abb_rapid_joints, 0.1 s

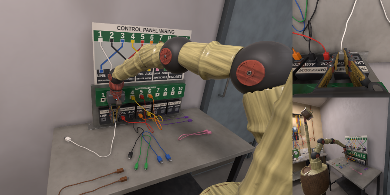R joints -22 32 50 38 -4 49 16, 758 276 91, 19 2 -98, -14 99 -1, 18. Torso joints 266. Base. Camera -115 371 612, 87 -28 -40, -27 -96 8
MoveAbsJ [-21.7,32.4,50.1,37.5,-3.7,49.2,15.9], vmax, fine, tool0;
g_MoveTo 17.7;
Set_torso [266.2];
Set_base [0.0,0.0,0.0];

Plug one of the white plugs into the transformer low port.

MoveAbsJ [-21.7,32.7,49.7,37.6,-3.8,49.3,15.9], vmax, fine, tool0;
g_MoveTo 0.0;
Set_base [0.1,0.1,0.0];
